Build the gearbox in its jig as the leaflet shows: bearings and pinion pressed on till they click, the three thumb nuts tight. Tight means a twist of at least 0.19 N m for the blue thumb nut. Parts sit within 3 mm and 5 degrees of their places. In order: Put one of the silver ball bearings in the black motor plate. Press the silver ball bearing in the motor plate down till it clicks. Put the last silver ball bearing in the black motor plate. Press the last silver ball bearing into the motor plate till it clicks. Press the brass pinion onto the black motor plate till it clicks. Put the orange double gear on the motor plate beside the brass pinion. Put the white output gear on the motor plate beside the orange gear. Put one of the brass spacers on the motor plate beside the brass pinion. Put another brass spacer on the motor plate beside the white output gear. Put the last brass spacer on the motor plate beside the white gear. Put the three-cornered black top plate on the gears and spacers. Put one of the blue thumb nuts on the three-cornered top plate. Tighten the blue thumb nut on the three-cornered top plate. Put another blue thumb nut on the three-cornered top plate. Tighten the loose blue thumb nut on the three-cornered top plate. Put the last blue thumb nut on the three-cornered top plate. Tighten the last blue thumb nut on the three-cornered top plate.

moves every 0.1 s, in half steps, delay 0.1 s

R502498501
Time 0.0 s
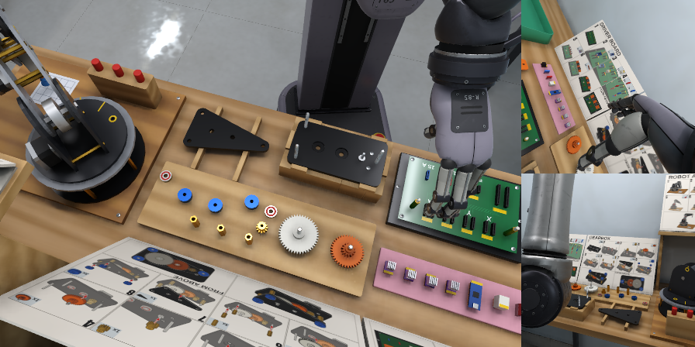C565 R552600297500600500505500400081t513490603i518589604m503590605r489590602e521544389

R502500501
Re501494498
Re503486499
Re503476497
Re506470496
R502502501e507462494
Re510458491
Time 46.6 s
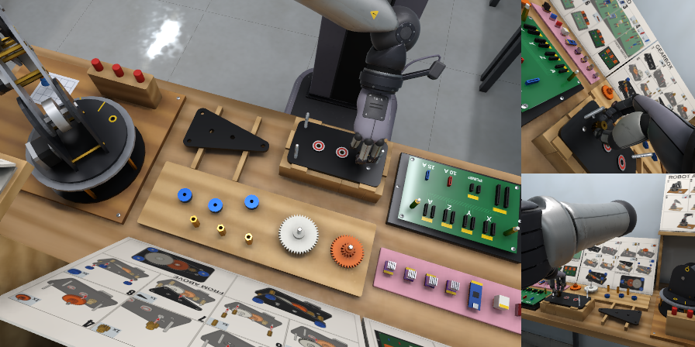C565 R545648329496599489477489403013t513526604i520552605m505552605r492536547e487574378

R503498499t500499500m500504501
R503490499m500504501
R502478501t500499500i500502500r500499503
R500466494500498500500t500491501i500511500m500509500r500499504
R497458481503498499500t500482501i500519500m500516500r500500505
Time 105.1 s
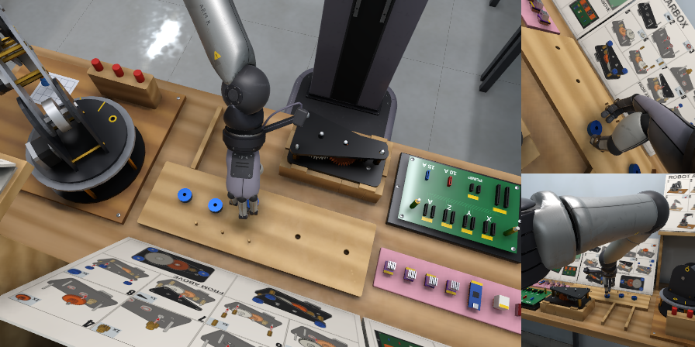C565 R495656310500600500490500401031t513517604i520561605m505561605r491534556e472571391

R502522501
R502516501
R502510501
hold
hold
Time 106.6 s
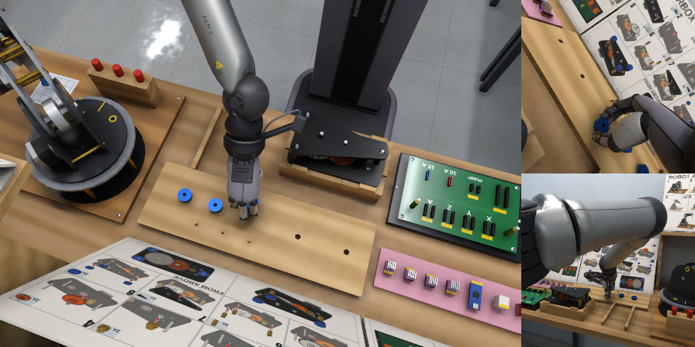C565 R495660310500600500490500401019t513524604i520556605m505555605r492534553e472573390

R506464502r500500498
R514440504500496500500r500500498
R527420509500490500500r500500498
R552408515500486500500
R579406524500482500500r500500498e503444519
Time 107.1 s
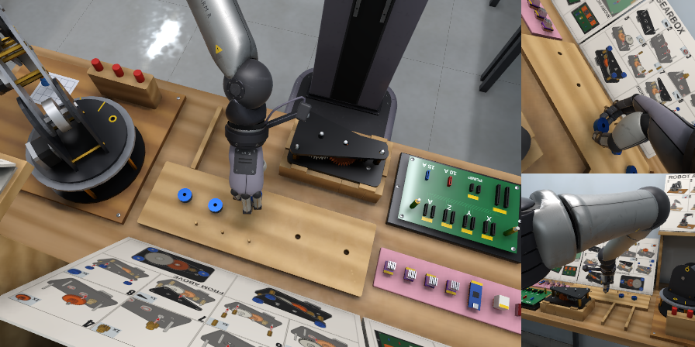C565 R498649310500600500494500400019t513523604i520556605m506555605r492534550e472566392

R606420531500480500500e509452510
R625438537500480500500e519462497
R637462540500480500500r500501498e529472482
R643478542500480500500e536480471
R645492543502478501500e544488462
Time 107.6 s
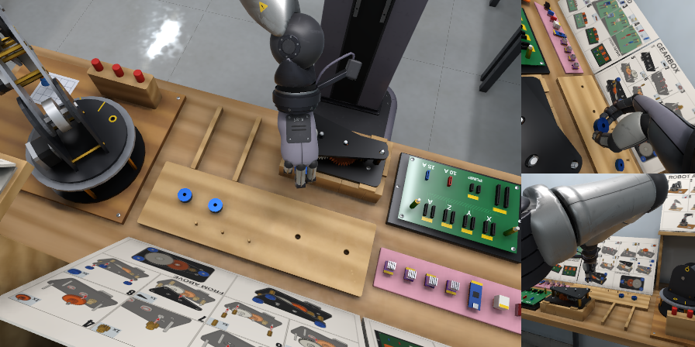C565 R521637317500600500507500400019t513523604i520556605m506555605r491535548e476558391

R645496543500478500500
R633502540500480500500r500501499
R617504536500484500500
R591506527500488500500
R567508521
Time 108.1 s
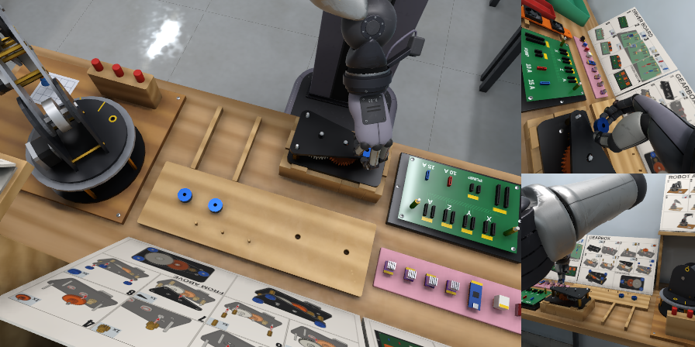C565 R546638325500600500519500402019t513523604i520556605m506555605r491536546e485557384

R540506512
hold
R509500504
hold
hold
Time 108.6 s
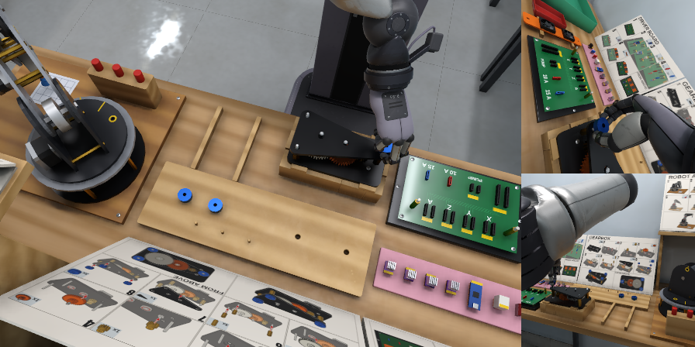C565 R551638326500600500521500402019t513523604i520556605m506555605r491536546e488558382

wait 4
R500502500
R500504500498500499500
R500508500
R500508500
R500508500
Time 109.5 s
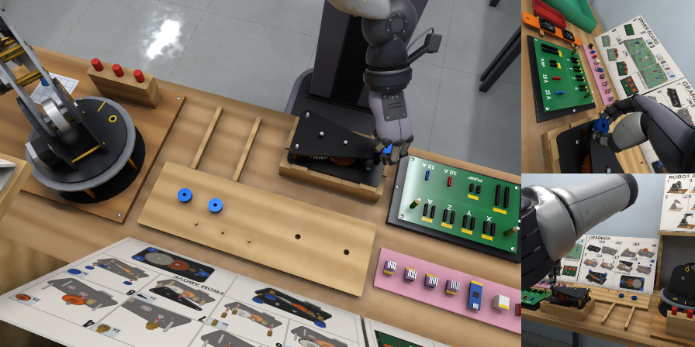C565 R551639326500600499521499402019t513523604i520556605m506555605r491536546e488559382

R502508501
hold
hold
R502500501
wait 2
R502500501500544500500
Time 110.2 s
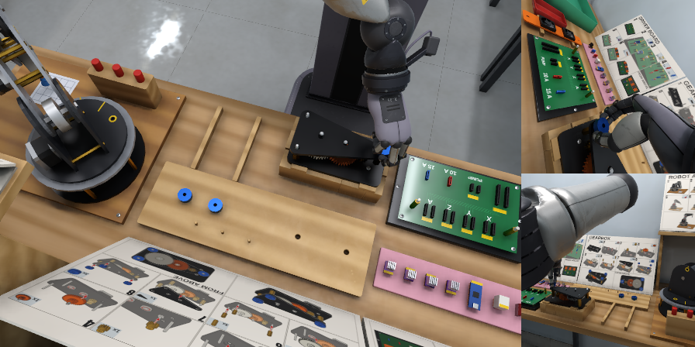C565 R551640326500600499521499402019t513523604i520555605m506554605r491536546e488559381

R502500501500590500500
R504500502500624500500
R504500502499632502500t500505499i500497499m500498499e585522453
R504500502499600502500t501502500i500499500m500499500
R503500503499560502500t501500500i500501500m500501500
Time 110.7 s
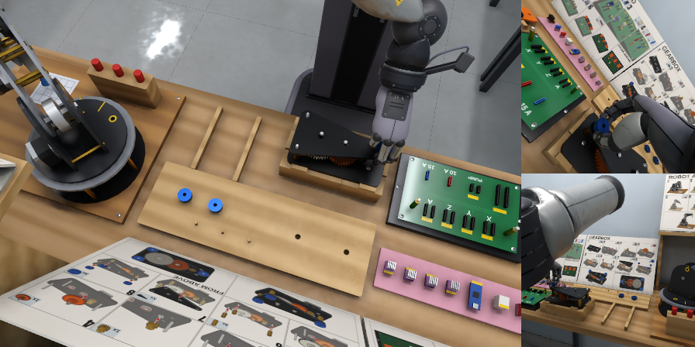C565 R551640326500600500460500408019t511523604i520555605m506554605r491536546e499562374

Rt502498500i500503500m500502500
Rt502497500i500504500m500504500
R502498501t501496500i500505500m500504500
Rt500495500i500505500m500506500r500499504
Rr500498506
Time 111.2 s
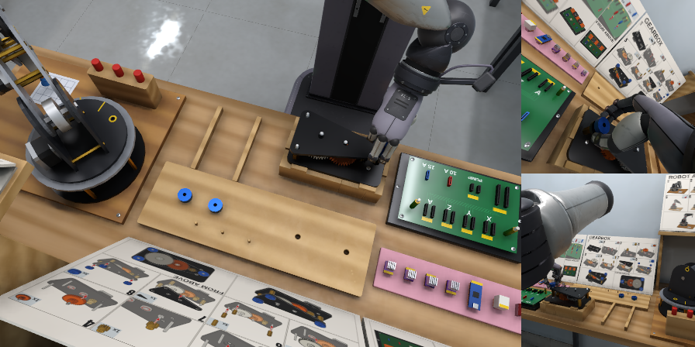C565 R551641326500600500444499417028t513519604i520560605m506559605r491536546e502563373

Rr500498507
hold
Rr500500503
hold
hold
Rr500500501
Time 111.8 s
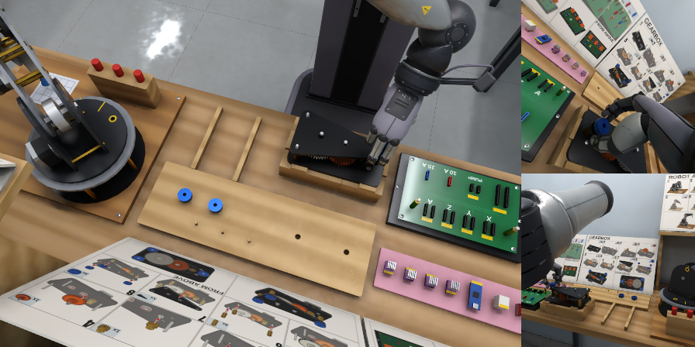C565 R551640326500600500444499417034t512516604i520562605m506563605r492534555e502563373

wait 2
R482502501
R470504500
R470504494
R484502487
R506500485
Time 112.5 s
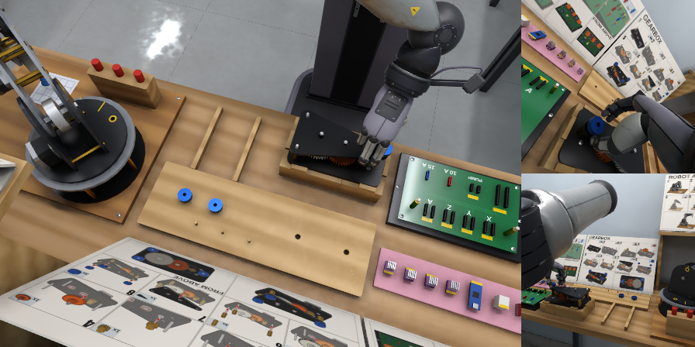C565 R547641326500600500444499417035t512515604i520562605m506563605r492534555e499562374

R521500487
R527500483
R527500477t504503500
R517500468t505504500
R506498466t506506500
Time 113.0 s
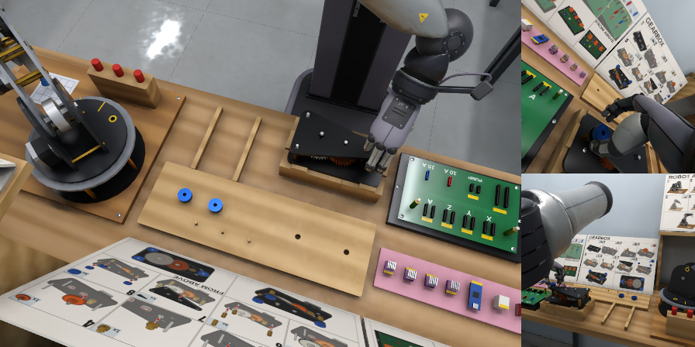C565 R551641322500600500444500417039t510511604i520562605m506563605r492534555e503563373

R490498468t505508500
R478500474t502510500
R469500485e478506506
R465500496500500500500t498508499
R468498510t497506499
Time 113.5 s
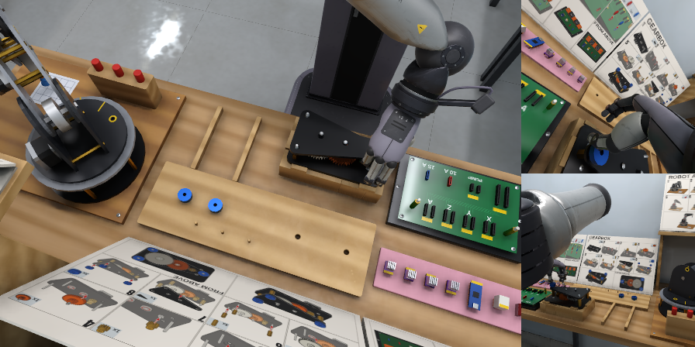C565 R548641317500600500444500417031t518519605i520562605m506563605r492534555e502564373

R474498522t495503499
R485500531t494499500
R496500535t493496500
R510500534t494493501
R522500531t495490501
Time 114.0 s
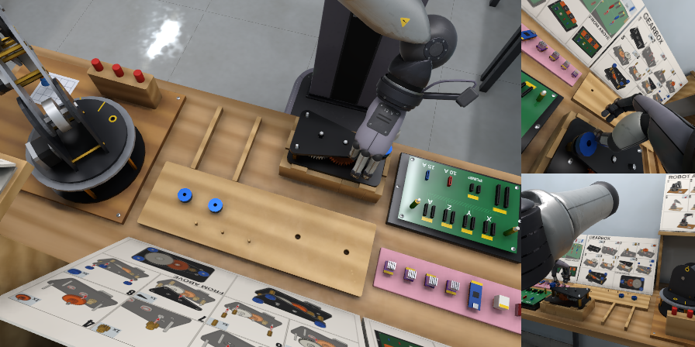C565 R544641322500600500444500417024t511526603i520562605m506563605r492534555e498563375

R533500520t498488501
R540500508t501488501
R537500494t503489501
R532498481t507492501
R520498472t509497501
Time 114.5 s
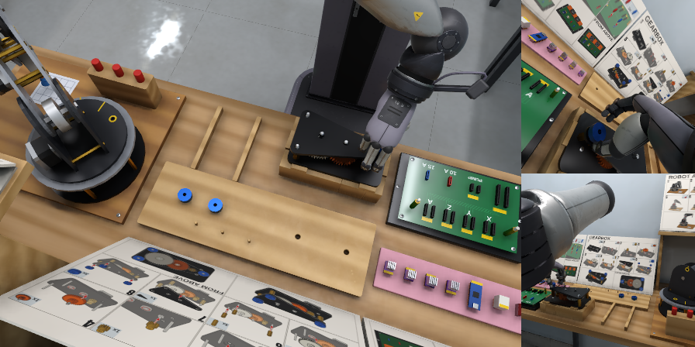C565 R549641323500600500444500417041t506509604i520562605m506563605r492534555e502563373

R507500466t509502501e509514493
R491500470t506505501
R480500476t503507500
R471498486t501507500
R468500498t498507500
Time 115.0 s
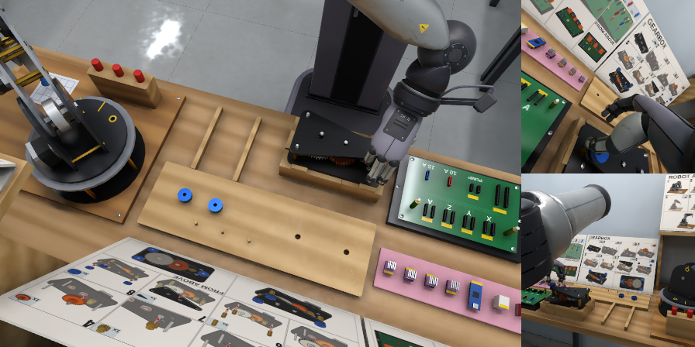C565 R549641318500600500444500417039t518511605i520562605m506563605r492534555e503565373

R469498511t496507500
R471500523t494506499
R483500532t492503499
R495500537t491499499
R511500537t492495500
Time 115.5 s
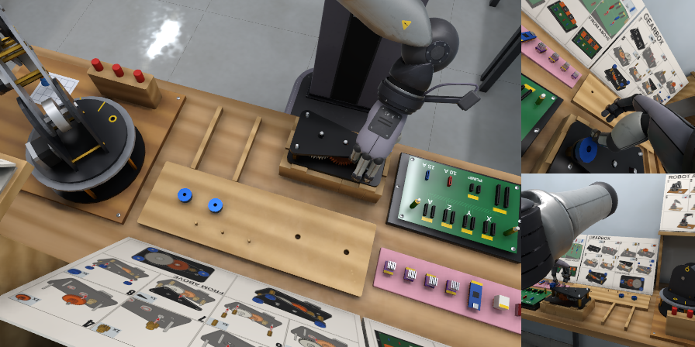C565 R544641320500600500444500417025t514524603i520562605m506563605r492534555e498563374

R524500532t494492501
R533500520t497489501e514506493
R540500508t500489502
R537500494t503490501
R531500483t507492501
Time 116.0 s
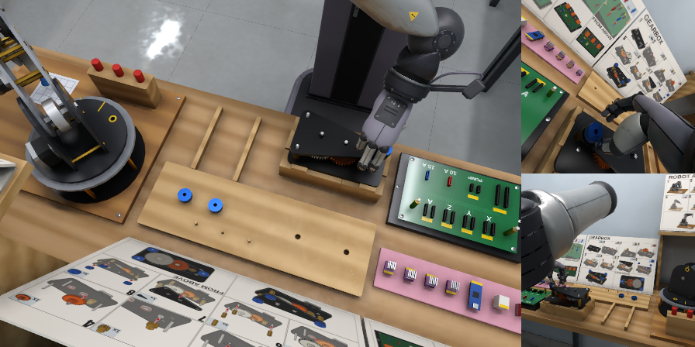C565 R548641324500600500444500417036t504514604i520562605m506563605r492534555e501563374

R520500472t509497501
R509500467t510502501
R493498469t509506501
R480498474t507509500
R471498486t503510500
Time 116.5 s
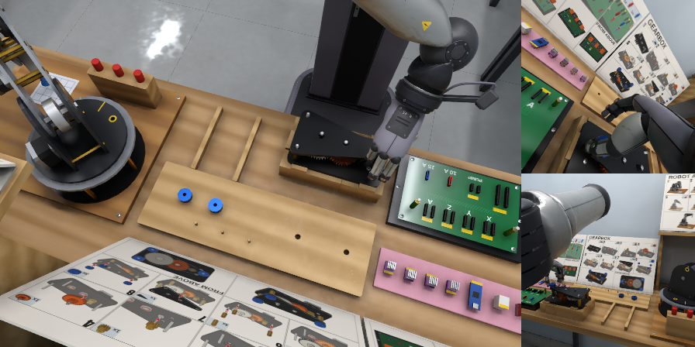C565 R550641318500600500444500417040t517510605i520562605m506563605r492534555e503564372

R468500498t499508500
R469500511t497508500
R474500522t495506499
R483500532t493503499
R495500537t492499500e482498508
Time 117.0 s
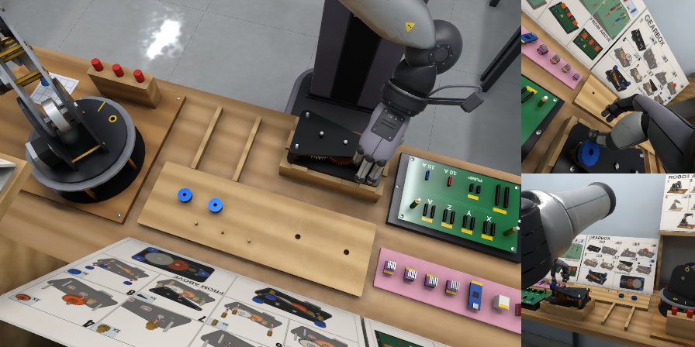C565 R544641319500600500444500417027t518523604i520562605m506563605r492534555e499563374

R511500537t492495500
R524500532t493492501
R535502521t496489501
R539502510t499488502
R540500503t502489501
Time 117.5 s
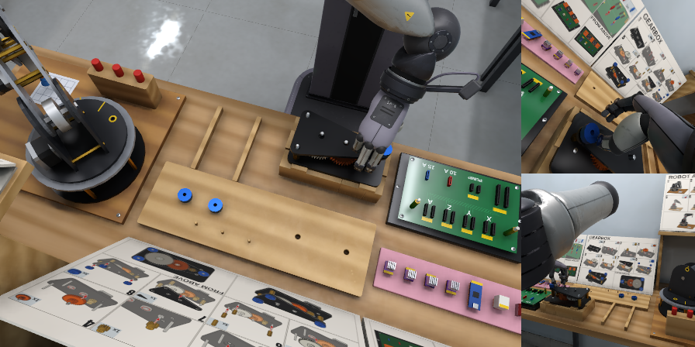C565 R547641324500600500444500417031t505519603i520562605m506563605r492534555e500563374

R536500502t506491501
R525498508t508495501
R511500515t507500501
R502498516t503504500
Rt501505500
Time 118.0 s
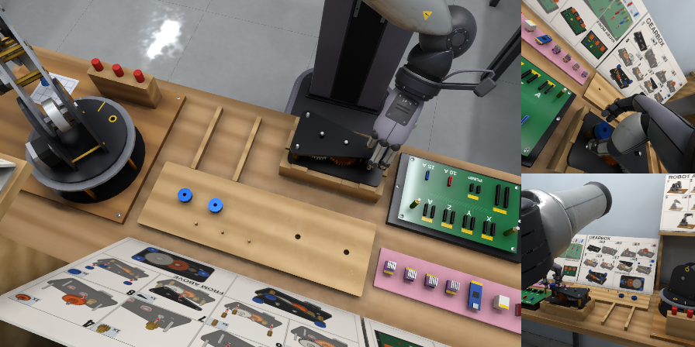C565 R551641326500600500444500417039t513511605i520562605m506563605r492534555e502563373

Rt500504500
hold
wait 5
R509500484
R514500471
R508500471
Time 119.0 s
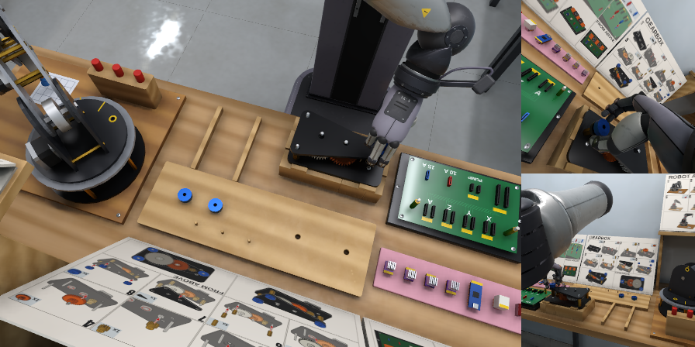C565 R551641325500600500444500417035t513515605i520562605m506563605r492534555e503563373

R498500478
R491498479
R488498476
R483498473t499502499e491510501
R475498477
